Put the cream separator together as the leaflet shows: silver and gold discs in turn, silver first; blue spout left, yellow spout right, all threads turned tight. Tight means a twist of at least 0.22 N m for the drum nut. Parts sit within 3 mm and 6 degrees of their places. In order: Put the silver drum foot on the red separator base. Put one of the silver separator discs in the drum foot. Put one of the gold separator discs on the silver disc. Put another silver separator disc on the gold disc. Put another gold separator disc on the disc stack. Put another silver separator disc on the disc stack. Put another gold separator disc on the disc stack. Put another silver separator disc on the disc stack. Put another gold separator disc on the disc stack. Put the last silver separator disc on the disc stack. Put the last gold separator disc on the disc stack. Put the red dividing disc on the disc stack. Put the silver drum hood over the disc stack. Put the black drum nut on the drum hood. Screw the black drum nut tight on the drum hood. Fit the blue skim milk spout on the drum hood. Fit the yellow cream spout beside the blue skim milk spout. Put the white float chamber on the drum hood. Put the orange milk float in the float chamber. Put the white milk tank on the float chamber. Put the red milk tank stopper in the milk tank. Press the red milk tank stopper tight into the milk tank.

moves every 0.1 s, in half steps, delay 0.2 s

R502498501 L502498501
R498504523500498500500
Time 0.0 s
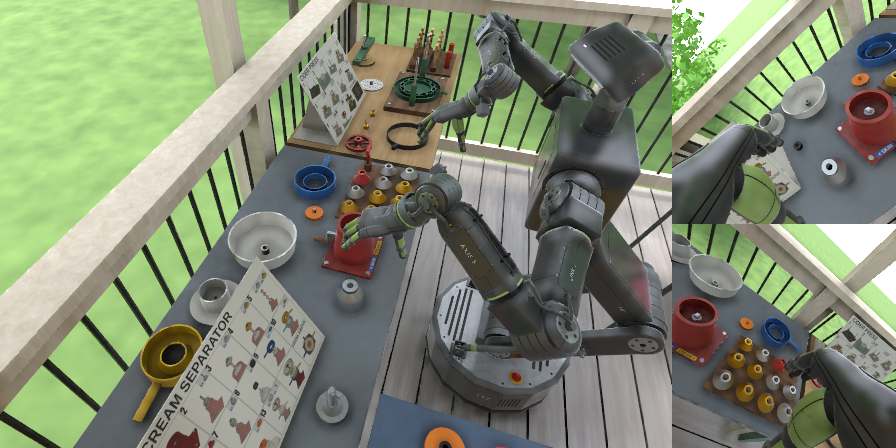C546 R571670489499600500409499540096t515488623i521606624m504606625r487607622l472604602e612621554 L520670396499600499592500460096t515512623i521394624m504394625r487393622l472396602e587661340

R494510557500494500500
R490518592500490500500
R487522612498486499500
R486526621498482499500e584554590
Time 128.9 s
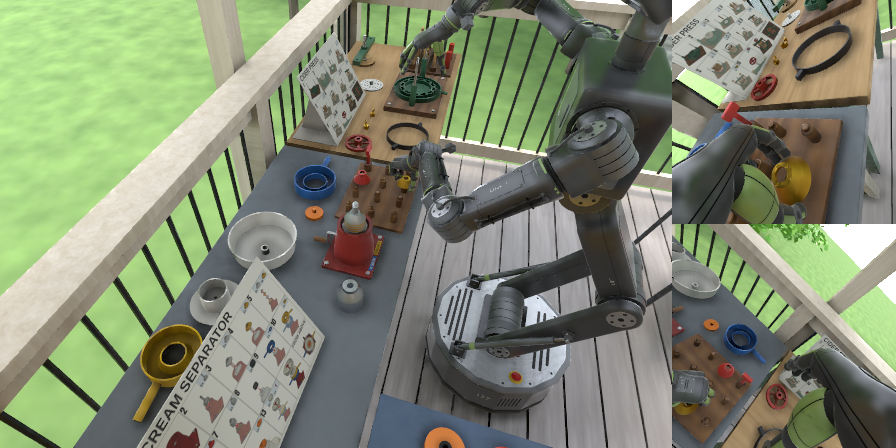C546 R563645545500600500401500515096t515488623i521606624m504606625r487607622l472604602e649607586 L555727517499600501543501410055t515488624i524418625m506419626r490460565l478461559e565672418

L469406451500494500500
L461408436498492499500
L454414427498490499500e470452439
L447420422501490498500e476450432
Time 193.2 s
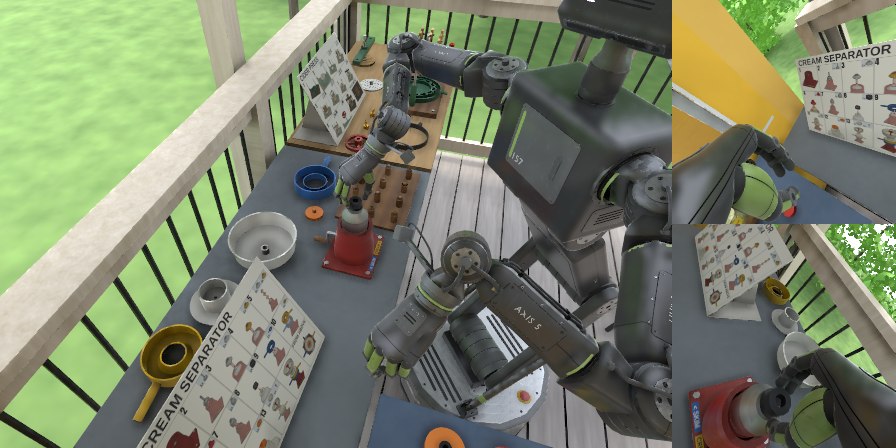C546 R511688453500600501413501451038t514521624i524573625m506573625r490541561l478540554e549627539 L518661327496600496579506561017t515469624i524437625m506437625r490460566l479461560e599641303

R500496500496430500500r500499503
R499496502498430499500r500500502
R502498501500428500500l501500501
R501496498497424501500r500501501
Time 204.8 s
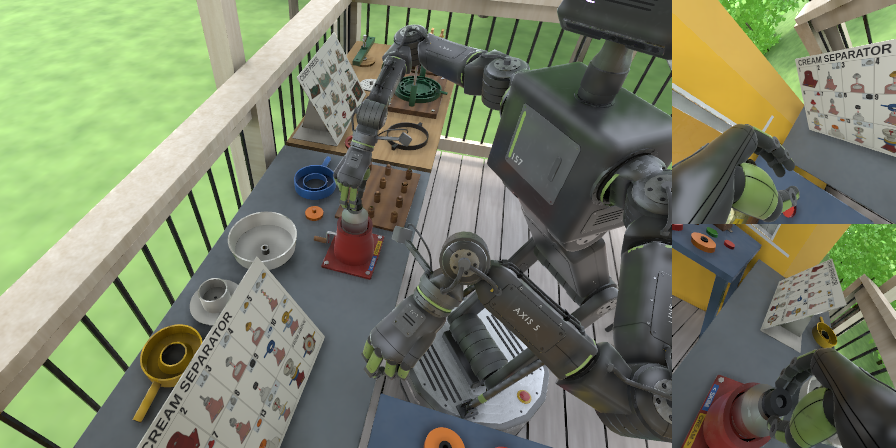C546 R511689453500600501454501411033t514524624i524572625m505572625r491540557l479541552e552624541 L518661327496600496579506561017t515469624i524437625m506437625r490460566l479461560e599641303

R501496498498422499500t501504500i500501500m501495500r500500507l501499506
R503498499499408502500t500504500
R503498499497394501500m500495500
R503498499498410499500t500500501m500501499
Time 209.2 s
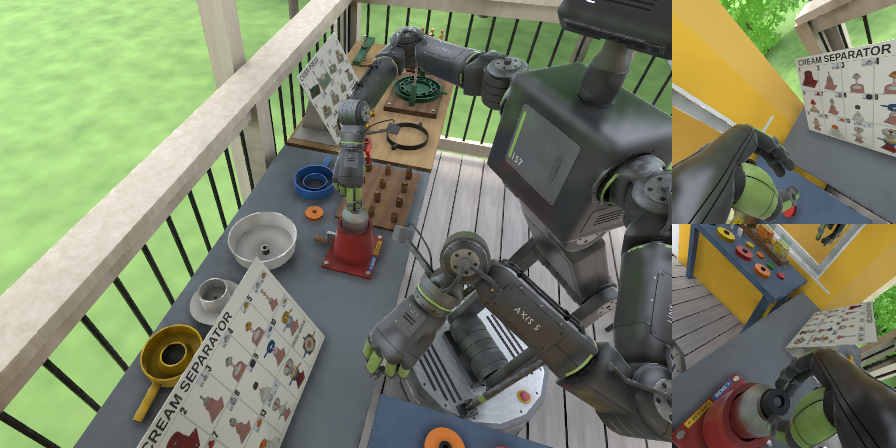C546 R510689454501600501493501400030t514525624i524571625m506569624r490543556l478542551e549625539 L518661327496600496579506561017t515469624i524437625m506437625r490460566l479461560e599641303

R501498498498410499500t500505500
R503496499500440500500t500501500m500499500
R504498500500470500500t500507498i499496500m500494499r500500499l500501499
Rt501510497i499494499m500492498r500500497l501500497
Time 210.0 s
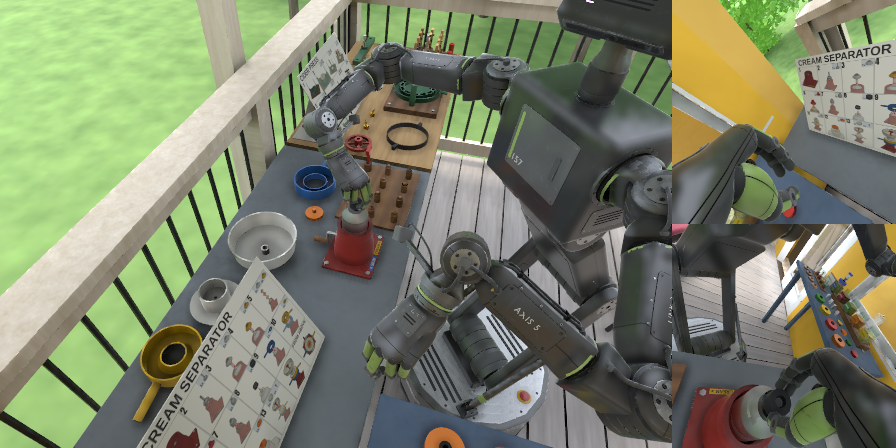C546 R510689453501600500569499427027t515528624i523570625m507570625r490540564l479539557e536629525 L518661327496600496579506561017t515469624i524437625m506437625r490460566l479461560e599641303

R502498501501512503500t501515496m499491497r500500497l500500498
R504498502501532503500i499494499r500500497l500500498
R504496502500548500500l500500498
R504496502500552500500r500501497l500501498
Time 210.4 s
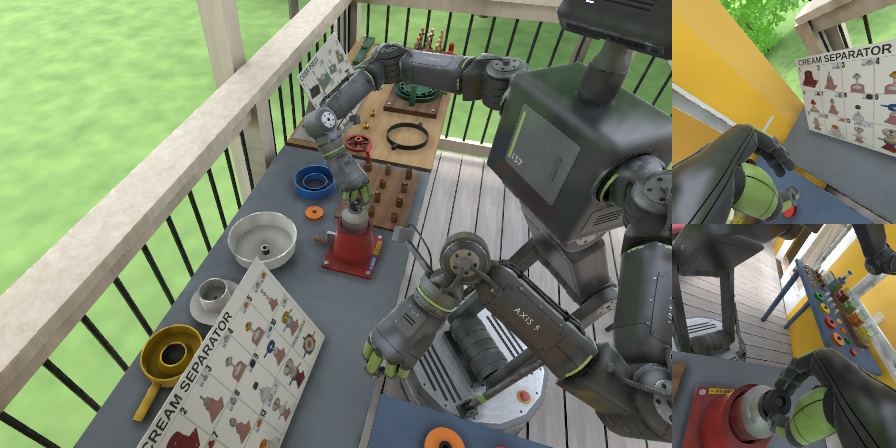C546 R510689453501600501566500425026t515529624i524569625m506569625r490540561l479539555e536629526 L518661327496600496579506561017t515469624i524437625m506437625r490460566l479461560e599641303

R502498501500552500500
R502498501500552500500
R503498499500552500500
R503498499500552500500r499501499l500501499
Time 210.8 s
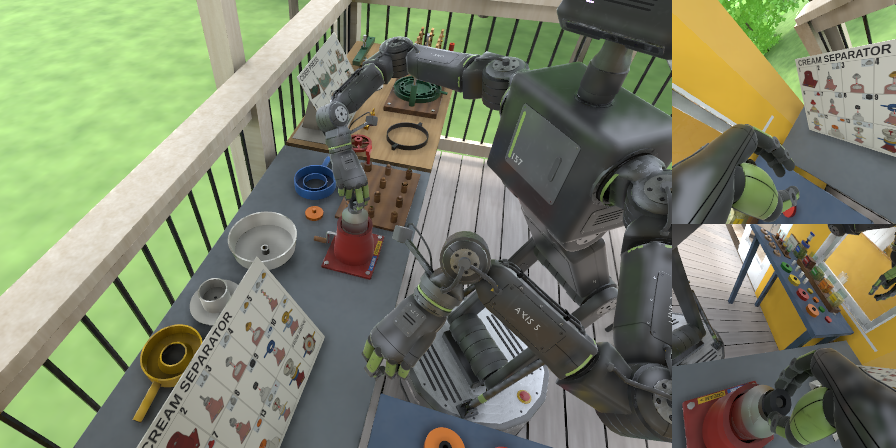C546 R510689453501600500535500406026t515529624i524569625m506569625r490541557l479540552e543628533 L518661327496600496579506561017t515469624i524437625m506437625r490460566l479461560e599641303

R502498501502552501500
R502498501502552501500e520486518
R502498501502554501500t500515496r500502499l500501500
R503498499500554500500
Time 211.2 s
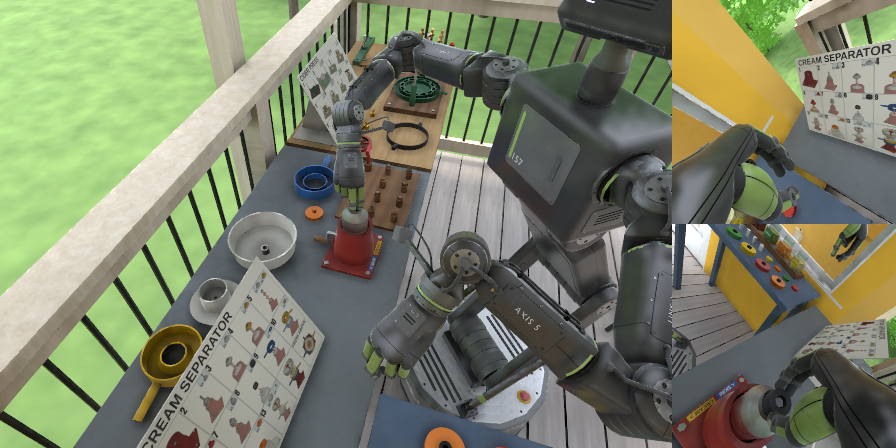C546 R510689453500600500496500400026t515529624i524569625m506569625r490542556l478541551e549627539 L518661327496600496579506561017t515469624i524437625m506437625r490460566l479461560e599641303

R504500502500552500500
R502500501501552498500
R502500501501554498500
R503500499502554501500
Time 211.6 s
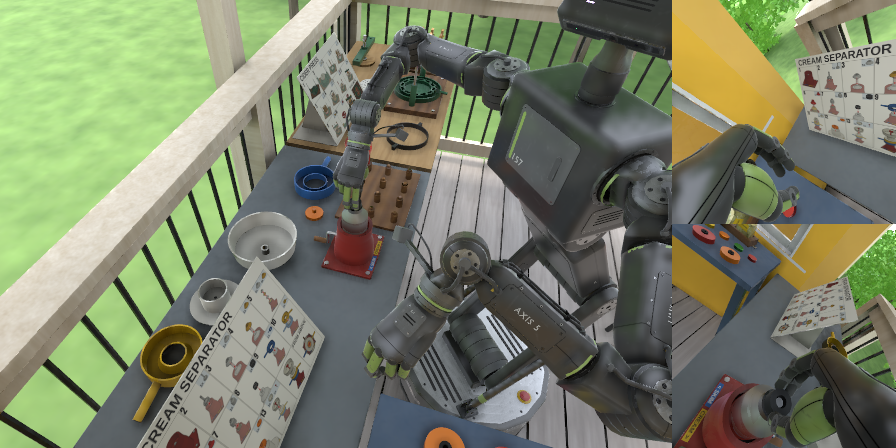C546 R511689453500600500459500409026t515529624i524569625m506569625r490543556l478542551e553625542 L518661327496600496579506561017t515469624i524437625m506437625r490460566l479461560e599641303

R502500501502554501500t501516495i499494499m500490497
R502500501502554501500
R502500501500552500500t501518494i499493498m500489496
R500500500500552500500t501520493i499491498m500488496
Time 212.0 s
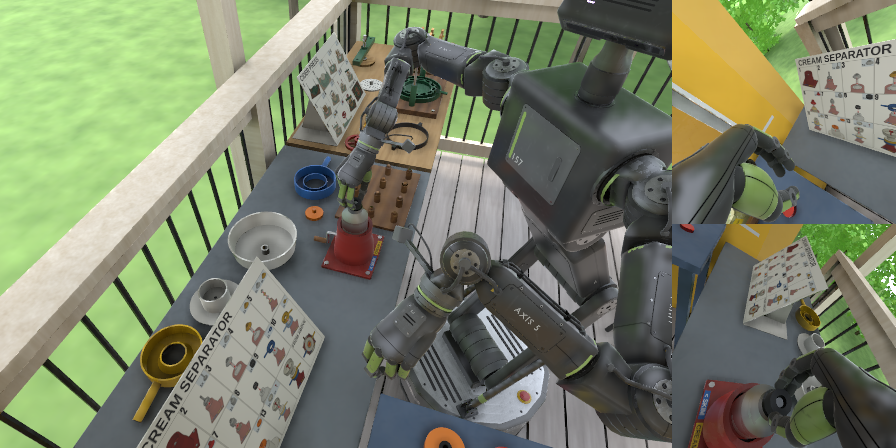C546 R511689453500600500427500432026t515529624i524569625m506569625r490543556l478542551e552626541 L518661327496600496579506561017t515469624i524437625m506437625r490460566l479461560e599641303

R500500500500554500500t501518494i499493498m500489496
R502500501502554501500t501516495i499494499m500491497e461510465
R502500501503552499500t501518495m500489497
R502500501501552498500t502521493i499492498m500488496
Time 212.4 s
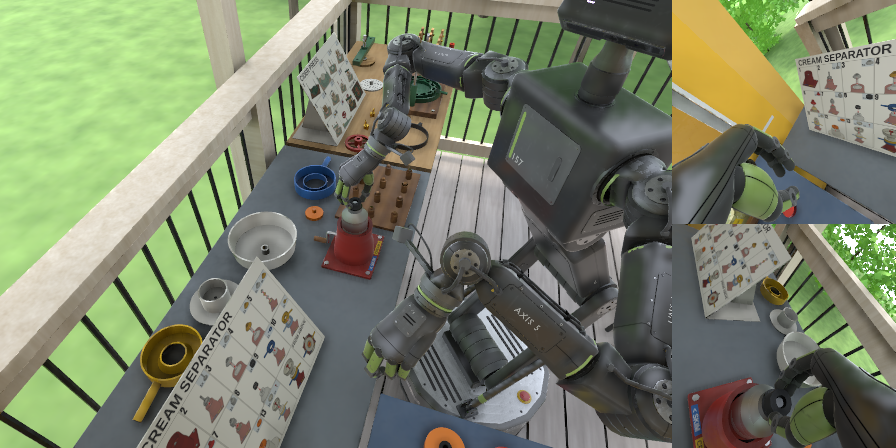C546 R511689453500600500406500465025t515529624i524568625m506569625r490543556l478542551e547629537 L518661327496600496579506561017t515469624i524437625m506437625r490460566l479461560e599641303

R502500501500552500500t501518494i499493498m500489496
R503500499502552501500t502521493i499492498m499488496
R503500499503552499500t502522493i498492498
R502500501501552498500
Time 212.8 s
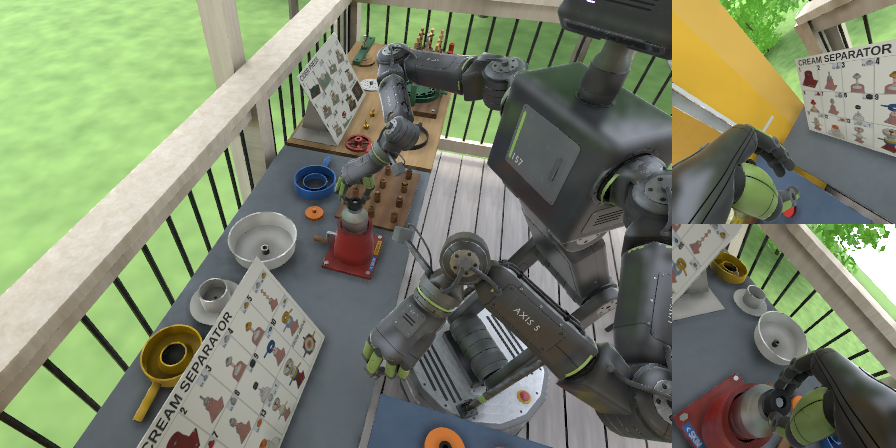C546 R511689453500600500400500503025t515529624i524568625m507569625r490543556l478542551e539632529 L518661327496600496579506561017t515469624i524437625m506437625r490460566l479461560e599641303

R502498501500540500500
R502498501502520501500t502520494i499493498m500489496
Rt502517495i499494499m500490497
Rt501515496i499495499m500491497
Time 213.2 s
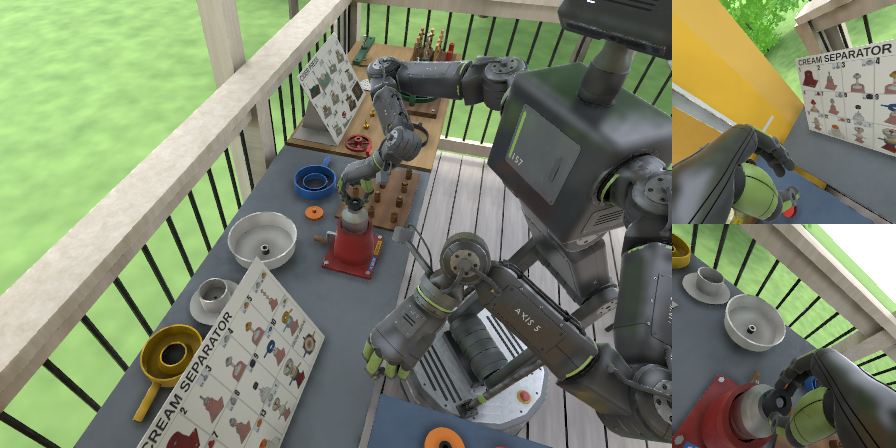C546 R511689452500600500407500538025t515529624i523568625m506569625r490543556l478542551e533637519 L518661327496600496579506561017t515469624i524437625m506437625r490460566l479461560e599641303

hold
hold
R501500503
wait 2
R501500503t501512497i499496499m500493498
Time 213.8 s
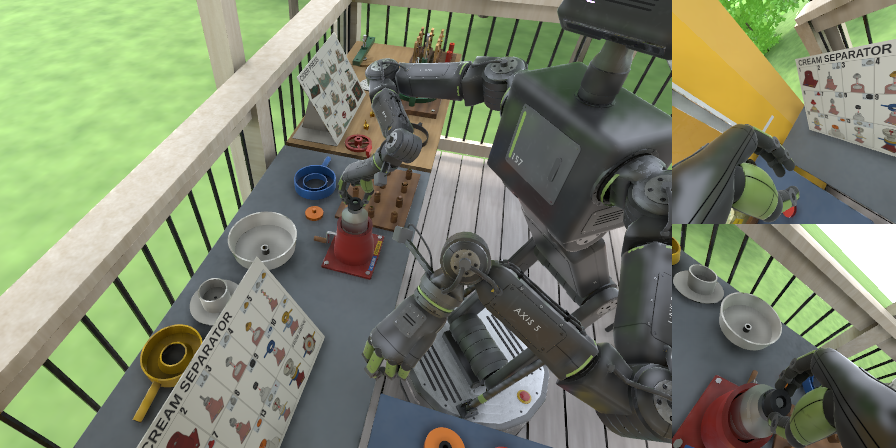C546 R511689452500600501408499540026t515528624i523569625m506569625r490543556l478542551e532637518 L518661327496600496579506561017t515469624i524437625m506437625r490460566l479461560e599641303

Rt500504499i500498499m500498499
Rt500499500i500501500m500501500
Rt500497500i500503500m500503500
Rt500496500i500505500m500505500
Ri500504500
Rt500498500i500501500m500501500
R502498501t500497500i500499500r500499501l500500501
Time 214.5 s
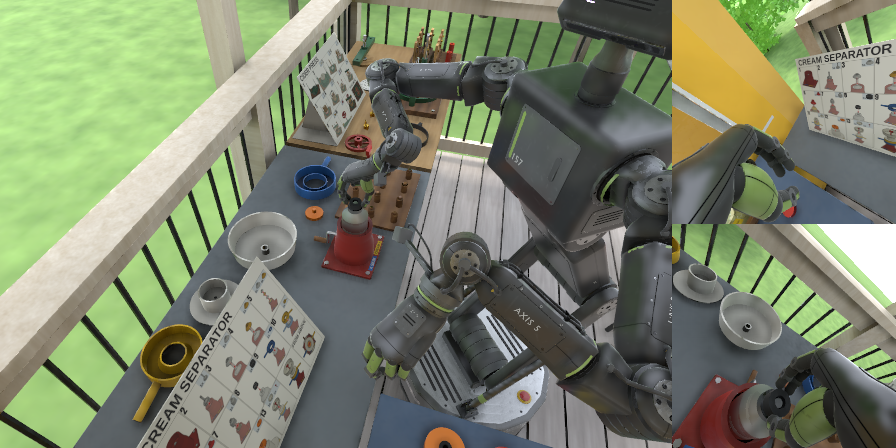C546 R511689453500600501408499540034t515524624i524573625m506573625r490543556l478542551e532637518 L518661327496600496579506561017t515469624i524437625m506437625r490460566l479461560e599641303

R502498501498494499500m500499500r500498504l501498503
R502500501498460499500r500499503l501497504
R502500501498424499500i500500501r500498506l501498506e544470568
R503498503498398499500r500500504
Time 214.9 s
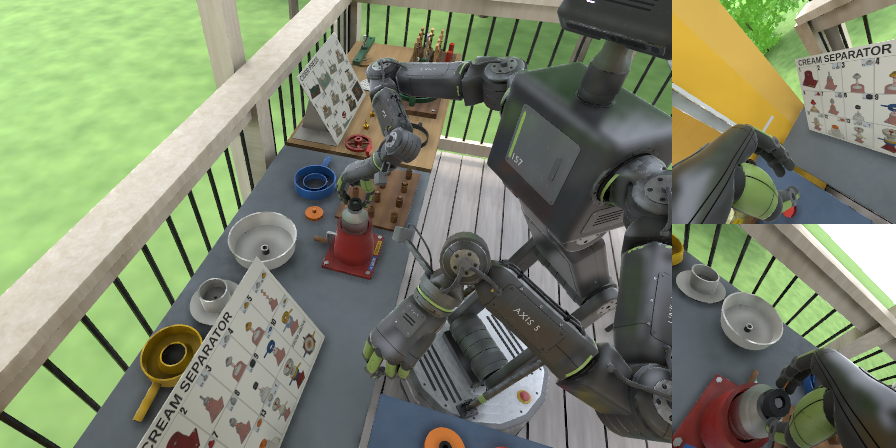C546 R511689452500600500406500535037t515521624i524573625m506573625r490542558l478541553e533637519 L518661327496600496579506561017t515469624i524437625m506437625r490460566l479461560e599641303

R503496503497388501500i500501500r500500504
R503496503497398501500r500500502l500500502e565456566
R502496501497412501500r500500502l500500502
R501496498497420501500
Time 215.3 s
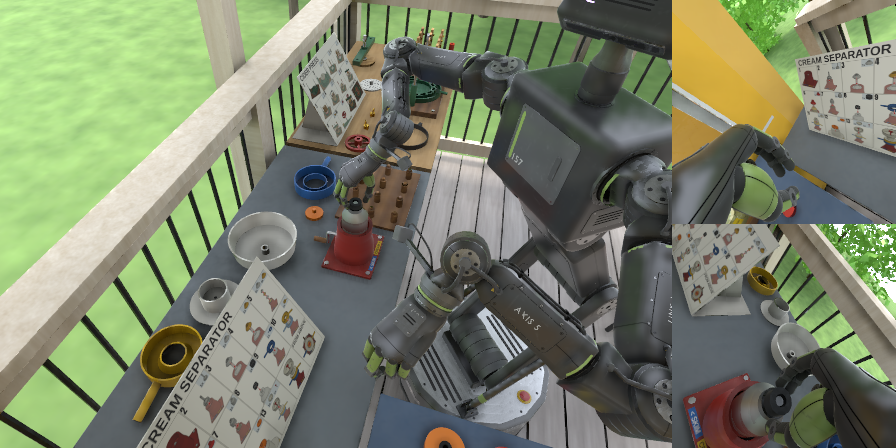C546 R511690453501600501407501463037t515521624i524573625m506573625r490541563l479539558e545630535 L518661327496600496579506561017t515469624i524437625m506437625r490460566l479461560e599641303

R500498500497424501500r500500502
R500496500497428501500r500499501
R500496500498430499500r500499501
R500496500498428499500
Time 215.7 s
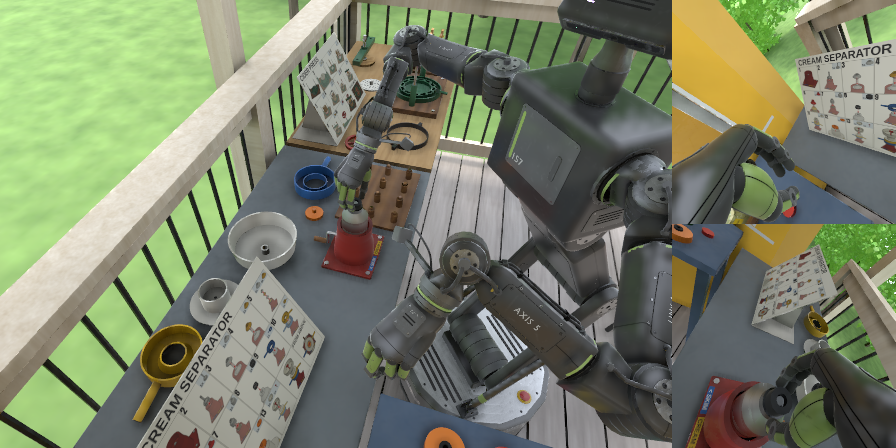C546 R511690453500600501443501418038t515521624i524573625m506573625r490541565l478539560e552625541 L518661327496600496579506561017t515469624i524437625m506437625r490460566l479461560e599641303

R500496500497426501500
R503496499497426501500
R503498499498416499500t500505500i500496500m500495500
R503498499500400500500
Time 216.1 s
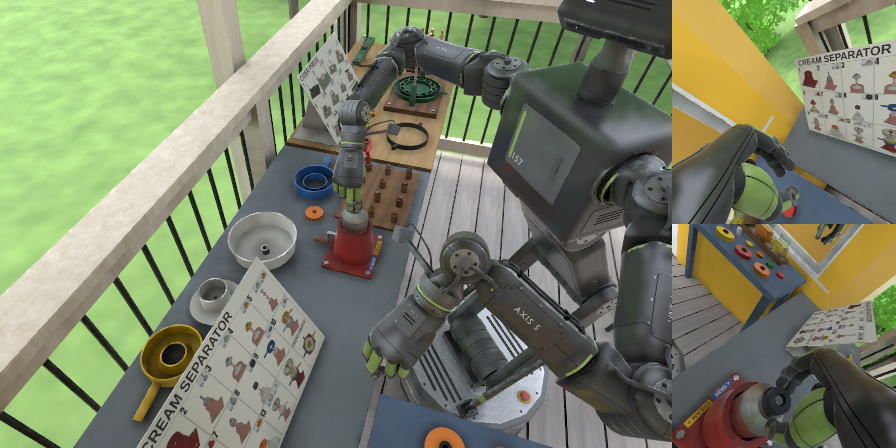C546 R510689454500600501493501400038t515521624i524574625m506573625r490540566l478539560e550625540 L518661327496600496579506561017t515469624i524437625m506437625r490460566l479461560e599641303

R501496498497400501500t500505500m500498500
R501496498497422501500t500504500i500502500m500502500
R503498499500452500500t500499500i500501500m500499500
Rt500506499i500497500m500495499r500500499l501500499
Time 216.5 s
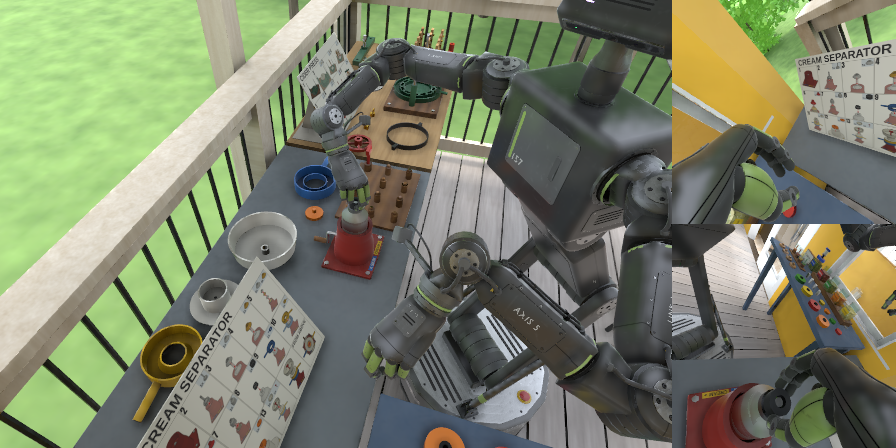C546 R510689453501600500557499418030t515525624i524570625m506570625r490540566l478539560e539628530 L518661327496600496579506561017t515469624i524437625m506437625r490460566l479461560e599641303

R504498502500496500500t501513497i499492499m500492498r500500497l501500497
Rt501511497i499494499m500494498
R502498501t501508498i500497499r500500497
R500498500500504500500t501510497i500495499m500494498r500500497l501500497
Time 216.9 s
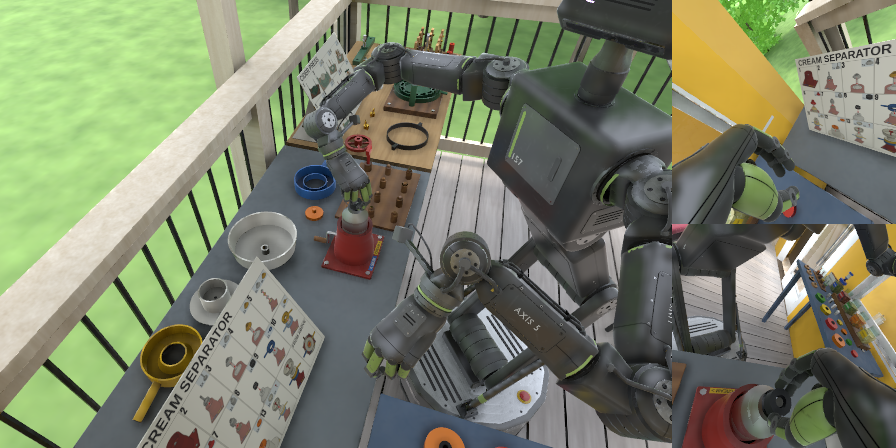C546 R510689453501600500569499427027t515528624i524569625m506569625r490540564l479539558e536629526 L518661327496600496579506561017t515469624i524437625m506437625r490460566l479461560e599641303

R502498501502522501500t501513497i499494499m500493498
R504498502502542501500r500500497
R504496502500550500500t502514496i499493498m500491497r500500497l500500498
R504498502500552500500t502517495i499492498m500490497l500500498
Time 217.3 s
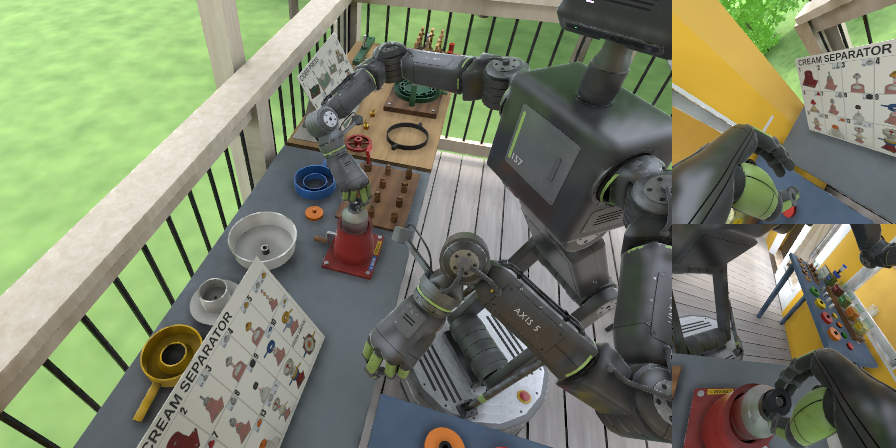C546 R510689453501600501560500420026t515528624i524569625m506569625r490540561l479539555e537629527 L518661327496600496579506561017t515469624i524437625m506437625r490460566l479461560e599641303

R504498502500552500500t502514496i499493498m500491497r500501497
R502498501500554500500t503517495i499492498m499490497l500501498
R502498501500552500500t503519494i499491498
R504498502502552501500t503521493i499490498m499488496r499501499e523484521
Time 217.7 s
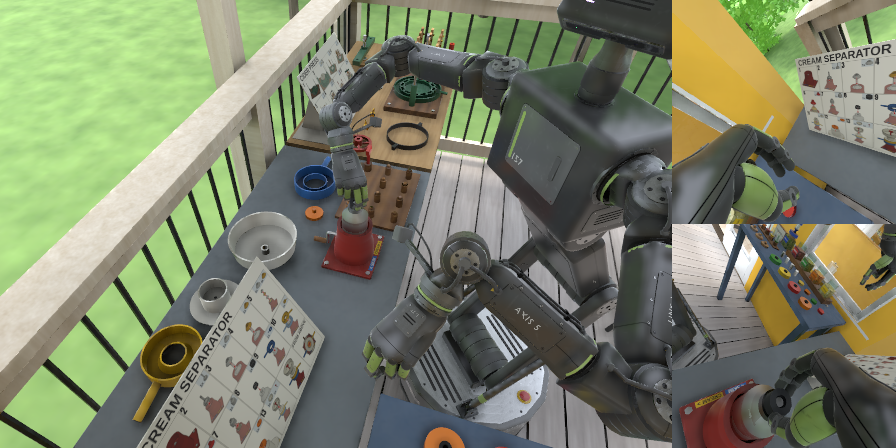C546 R510689454501600500525500403026t514528624i524569625m507568625r491540558l479539553e544628534 L518661327496600496579506561017t515469624i524437625m506437625r490460566l479461560e599641303

R504498502502552501500t502514496i499493499m500492498l500501499
R504498500502554501500t502515496i499492498m500491497r499502499
R504500500500552500500t502517495i499491498m500490497
R502500501500552500500t502515496i499492498m500491497l500501500
